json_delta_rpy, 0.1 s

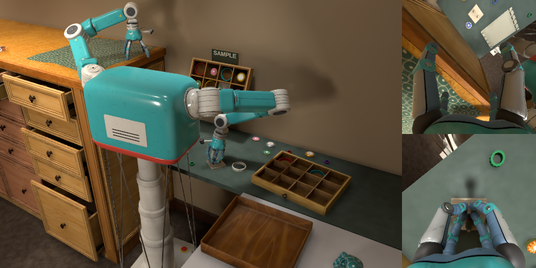R 248 -199 29, -19 16 -97, 98 9 -18, 8, tips 0 -11 123, 11 0 123, 0 11 123, -11 0 123. L 386 289 461, 0 0 -100, 0 -100 0, 126, tips 0 73 123, 73 0 123, 0 -73 123, -73 0 123. Base. Camera -1083 -797 1021, 78 38 -50, 43 -90 -2

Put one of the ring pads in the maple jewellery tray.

{"right": {"position": {"x": 0.6, "y": 0.0, "z": 8.7}, "grip": 0.00, "ring": {"ring_x": 1.4, "ring_y": 0.0, "ring_z": -0.7}}}
